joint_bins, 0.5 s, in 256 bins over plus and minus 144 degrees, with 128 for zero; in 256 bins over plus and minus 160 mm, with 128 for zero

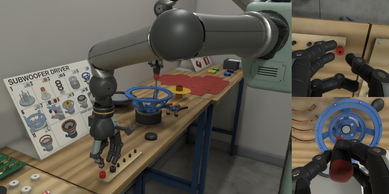R joints 129 13 -117 103 -62 29 86, 505 -27 1117, 6 2 -100, -6 100 2, 26, tips 0 -22 145, 23 2 141, 0 22 145, -23 4 144. L joints 110 75 -126 106 -73 0 29, 431 465 922, -1 0 -100, 1 100 0, 18, tips 0 18 145, 23 -15 147, 0 -17 146, -23 20 108. Torso joints 784. Base. Camera -15 1076 1380, 43 -84 -32, -88 -47 3

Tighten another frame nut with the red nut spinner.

132 126 121 127 138 133 76 23 128 128 128 128 128 128 128 128 128 128 128 128 128 128 128 128 128 128 128 36 128 128 128 128 128 128 128 128 128 128 128 128 128 128 128 128
